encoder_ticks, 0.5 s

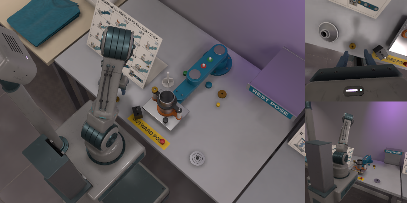R joints -7 26 33 144 -44 20 57, 301 180 100, 0 -1 -100, 39 -92 1, 48. Torso joints 563. Base. Camera -160 -522 1555, 32 33 -89, 68 -73 -3
1970,2338,2427,3681,1546,2280,2696,48,563,0,0,2048

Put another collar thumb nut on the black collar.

1809,2405,2276,3679,1408,2194,2816,48,563,0,0,2048
